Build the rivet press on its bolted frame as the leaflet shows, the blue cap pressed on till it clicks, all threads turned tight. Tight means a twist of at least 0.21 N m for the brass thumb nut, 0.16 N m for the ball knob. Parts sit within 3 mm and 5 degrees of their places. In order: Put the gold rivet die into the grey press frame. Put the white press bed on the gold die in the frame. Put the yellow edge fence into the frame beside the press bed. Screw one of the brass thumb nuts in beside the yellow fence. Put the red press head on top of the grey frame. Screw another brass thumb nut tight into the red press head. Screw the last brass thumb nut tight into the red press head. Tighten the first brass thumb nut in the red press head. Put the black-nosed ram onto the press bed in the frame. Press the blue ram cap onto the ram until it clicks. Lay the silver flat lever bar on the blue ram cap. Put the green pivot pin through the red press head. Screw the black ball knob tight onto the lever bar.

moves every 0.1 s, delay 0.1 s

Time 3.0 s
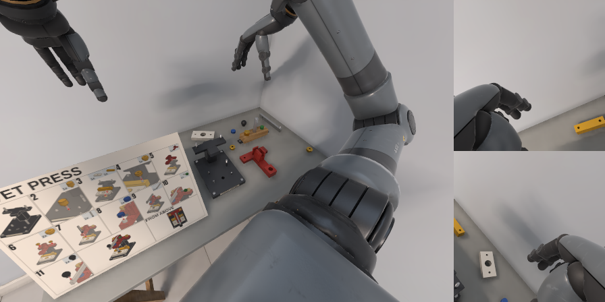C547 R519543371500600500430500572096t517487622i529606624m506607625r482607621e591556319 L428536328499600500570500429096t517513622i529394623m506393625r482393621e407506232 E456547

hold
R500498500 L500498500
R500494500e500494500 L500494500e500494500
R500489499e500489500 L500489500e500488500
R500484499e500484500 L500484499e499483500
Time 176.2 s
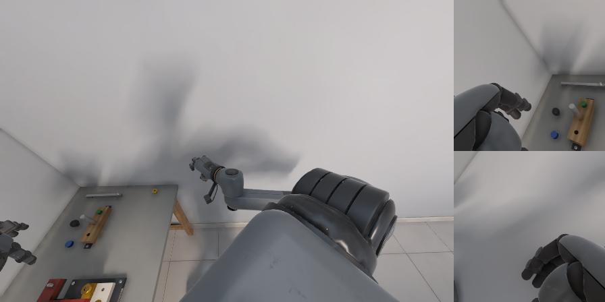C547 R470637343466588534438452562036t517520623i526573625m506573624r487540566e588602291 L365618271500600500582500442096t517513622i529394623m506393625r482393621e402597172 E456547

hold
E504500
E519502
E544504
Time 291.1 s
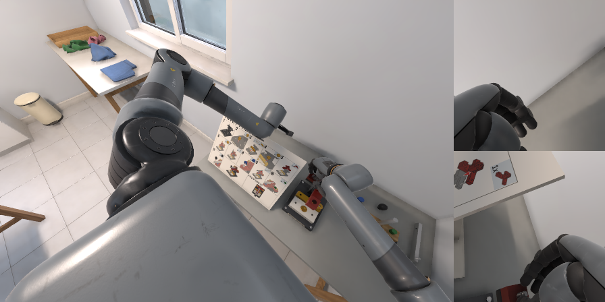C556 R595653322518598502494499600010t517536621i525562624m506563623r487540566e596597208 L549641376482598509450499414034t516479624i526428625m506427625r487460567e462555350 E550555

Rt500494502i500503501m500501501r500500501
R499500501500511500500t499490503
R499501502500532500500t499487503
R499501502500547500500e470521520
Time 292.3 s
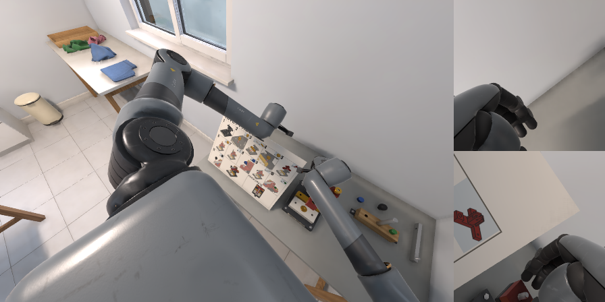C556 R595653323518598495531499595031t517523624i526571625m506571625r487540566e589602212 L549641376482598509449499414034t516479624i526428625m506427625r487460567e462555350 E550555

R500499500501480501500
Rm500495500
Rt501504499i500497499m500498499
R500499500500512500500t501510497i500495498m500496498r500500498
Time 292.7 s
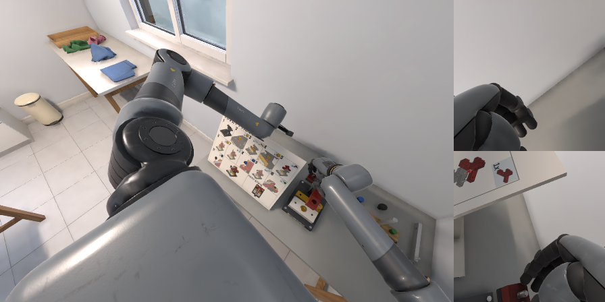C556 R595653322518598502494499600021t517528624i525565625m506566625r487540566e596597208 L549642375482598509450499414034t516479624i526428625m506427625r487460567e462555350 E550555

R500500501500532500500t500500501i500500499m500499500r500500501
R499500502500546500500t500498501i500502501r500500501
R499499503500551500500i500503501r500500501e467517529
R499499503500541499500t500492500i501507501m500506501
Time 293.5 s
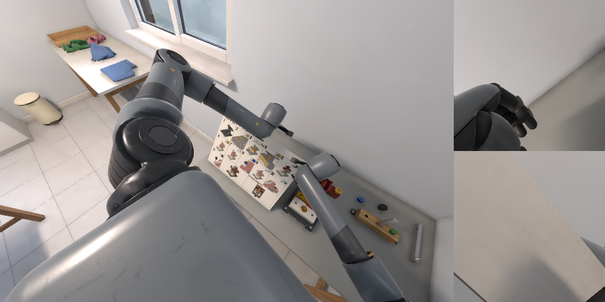C556 R595653323514598490561500579030t517524624i526570625m506570624r487540567e583605218 L549642375482598509450499414034t516479624i526428625m506427625r487460567e463555349 E550555

R501500497500448500500e537476476
R501499499500459500500t500506500i499494500m500495500
R500499500501480501500t500505500
Rt500505500
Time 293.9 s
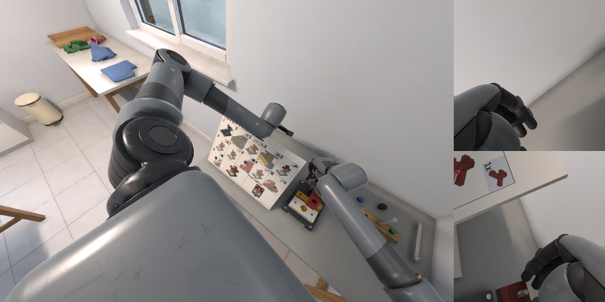C556 R595653322519598501499499600029t517524624i526570625m506570624r487540567e595597209 L549641376482598510449499414034t516479624i526428625m506427625r487460567e462555350 E550555

Rt500504499i500497499
R500499500500512500500t501511497i500494498m500496498r500500497
R500500501499532500500t500500501i500500499m500499500r500500501
R499501502499546500500t500498501i500502501r500500501
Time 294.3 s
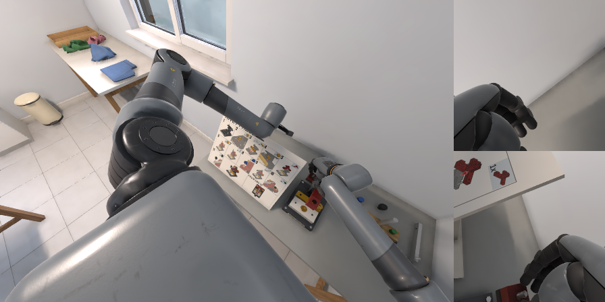C556 R595653322518598501501499600016t517531623i525563624m506565624r487540566e595598209 L549641376482598509450499414034t516479624i526428625m506427625r487460567e462555350 E550555

R499500503500551499500
R499499502500541499500t500492500i501507500m500506500
R499499501500521499500t500493500i501506500m500506500
R501500499500495499500
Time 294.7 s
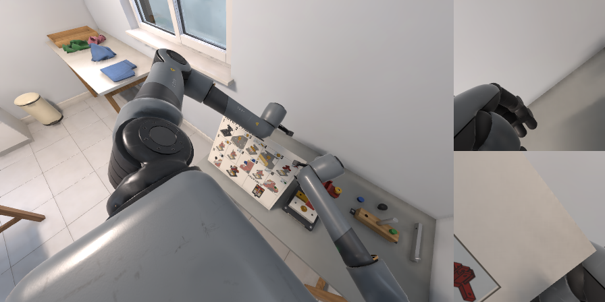C556 R595653323513598488565500576023t517527624i525567625m506567624r487540567e581606219 L549641375482598509450499414034t516479624i526428625m506427625r487460567e463555349 E550555

R501500497500468500500e523492478
R501500496500452500500
R501500497501448500500
R500499499501459500500t500506500i499494500m500496500e529477485
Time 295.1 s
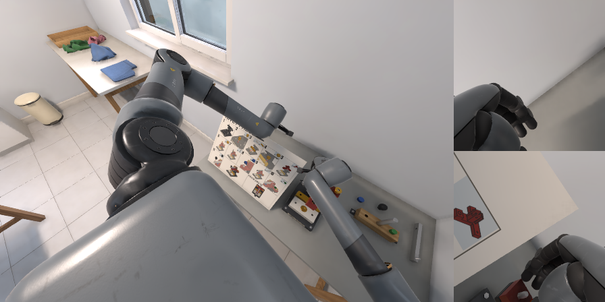C556 R595653322517598494531500595031t517523624i526570625m506570624r487540567e588603212 L549641376482598509450499414034t516479624i526428625m506427625r487460567e462555350 E550555

R500498500501480501500
R500499500500495501500t500505500m500496500
Rt500503499i500498499m500499500r500500499
R499500500500512500500t501510497i500495498m500495498r500500497
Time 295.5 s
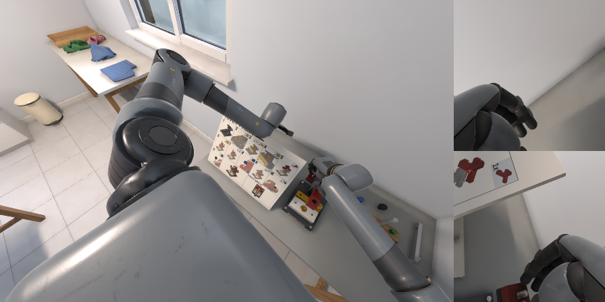C556 R595653322518598502494499600020t517529624i525565625m506566624r487540567e596596208 L549641375482598509450499414034t516479624i526428625m506427625r487460567e462555349 E550555

R499500501500532500500t500501500i500499500m500499500r500500499
R499500502500546500500t500505499i500497500m500497499r500500499
R499500503500551500500t500508498i500495499m500496499r500500497
R499500503500541499500t501508498i500496499m500497499r500500498
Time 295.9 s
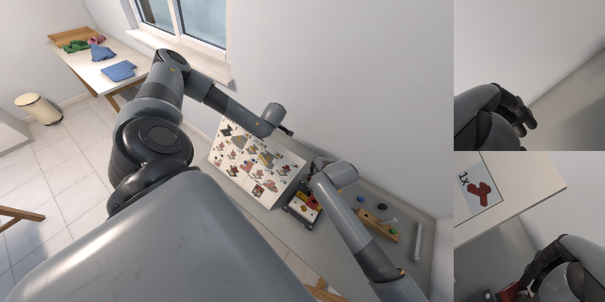C556 R595653323516598494534500594014t517533623i525563624m506564624r487540565e588603213 L549641376482598510450499414034t516479624i526428625m506427625r487460567e462555350 E550555

R499500501500521499500t500498500i500503500m500502500r500500499
R501499499500495499500t499487502i501510501m500507501r500500503
R502500497500469500500t499484502i501511501m500508501e523492479
R501500496500453500500m500506501r500500503
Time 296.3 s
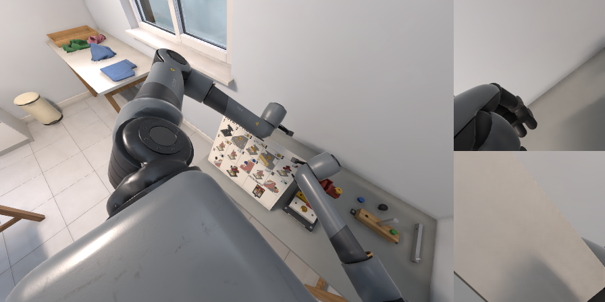C556 R595653323514598489561500579013t517535622i525563624m506564623r487540564e582606218 L549641375482598509450499414034t516479624i526428625m506427625r487460567e463554349 E550555

R501500497500447500500t500494501m500503501
R500499499501459500500t500504501i500497501m500496501
R500498500501481501500i500496500
R499499500500495501500t500505500i500496500m500495500
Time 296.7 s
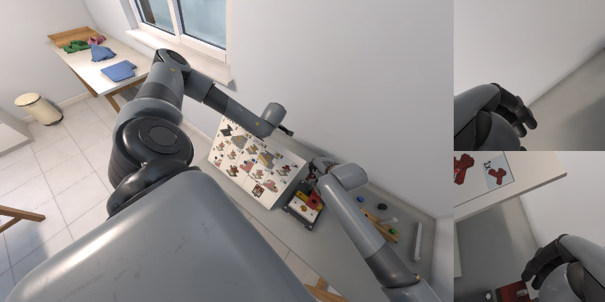C556 R595653322519598501499499600030t517524624i526570625m506570625r487540567e594598209 L549641376482598510449499414034t516479624i526428625m506427625r487460567e462555350 E550555

Rt500505499m500498499
R500500500500512500500t500501500i500498500m500499500
R500500501500532500500e480516510
R499501502500546500500t500499500
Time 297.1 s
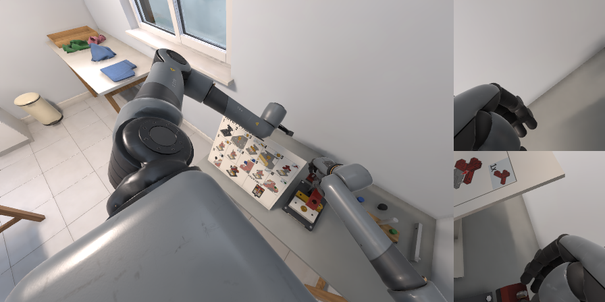C556 R595653322518598501501499600019t517530623i525566625m506565624r487540567e594599209 L549641376482598509450499414034t516479624i526428625m506427625r487460567e462555350 E550555

R498500504500551500500
R498499503500541499500t500494500i500505500m500505500
R499499501500521499500i501506500m500506500
R501500499500495499500
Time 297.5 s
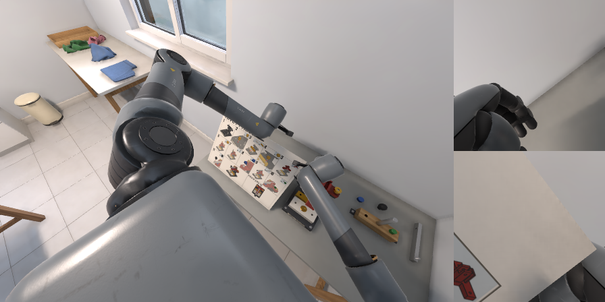C556 R595653323514598489562500579021t517528624i525565625m506566625r487540567e582606218 L549642375482598509450499414034t516479624i526428625m506427625r487460567e463555349 E550555

R501500497500469500500e523493479
R501500496500453500500
R501499497500448500500
R500499499501459500500t500505500i500495500m500494500
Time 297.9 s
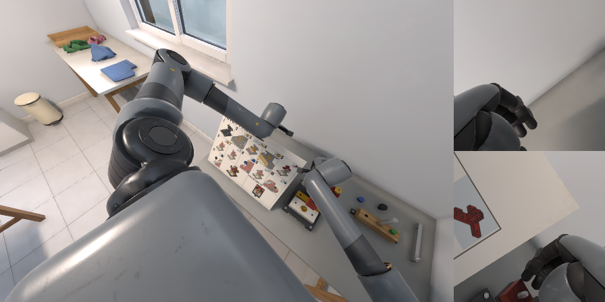C556 R595653322517598494531500595031t517524624i526571625m506571625r487540567e588603212 L549641376482598509449499414034t516479624i526428625m506427625r487460567e462555350 E550555

R500499500501480501500
hold
Rt500504499m500498499
Rt501511497i500496499m500495498r500500498
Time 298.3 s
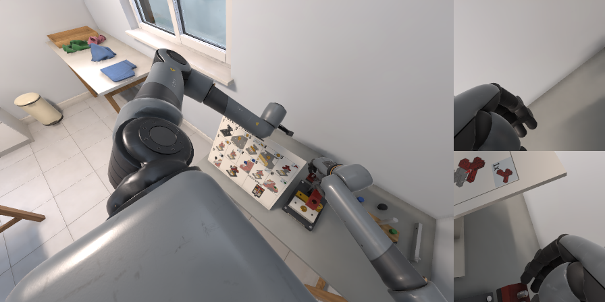C556 R595653322518598502494499600021t517528624i525566625m506565625r487540567e595598208 L549641375482598509450499414034t516479624i526428625m506427625r487460567e462555350 E550555

R500500500t500501500i500499500m500499500r500500499
R500500500m500501500r500500501
R500500501500511500500m500502501r500500501
R499500501500532500500e480516510
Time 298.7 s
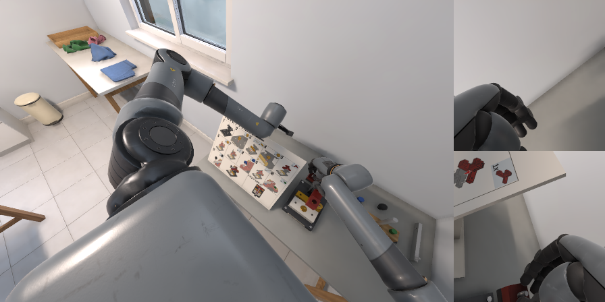C556 R595653322518598502496499600017t517531623i525564624m506564624r487540567e594599209 L549641376482598509450499414034t516479624i526428625m506427625r487460567e462555350 E550555

R498500502500547500500t500498500
R499499503500551499500t500499500
R499499502500540499500t500494500i500505500m500505500
R499499501500520499500t500494500i501506500m500506500
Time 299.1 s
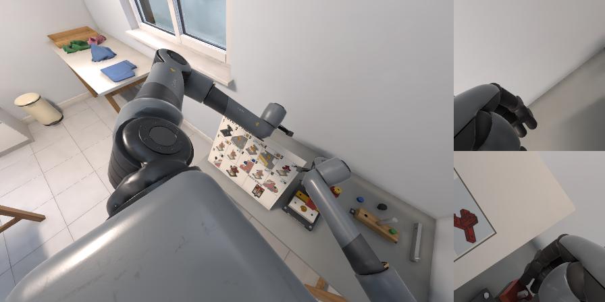C556 R595653323515599491551500586019t517529624i525565624m506564625r487540567e584605216 L549641376482598510450499414034t516479624i526428625m506427625r487460567e463555350 E550555

R500500500500495499500m500506500
R501500498500469500500m500503500e522493480
R501500496500453500500m500501500
R501499497500448500500
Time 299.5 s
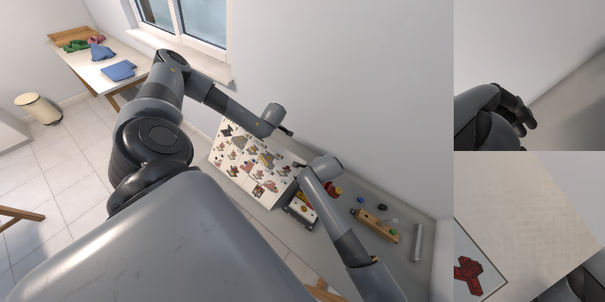C556 R595653323516598491548500588031t517524624i526570624m506571625r487540567e585605215 L549642375482598509450499414034t516479624i526428625m506427625r487460567e463555349 E550555

R500499498501459500500t500506500i500496500m500495500e529477485
R500498500501480501500t500505500
Rt500505500i500496500m500495500
Rt500503499m500498499
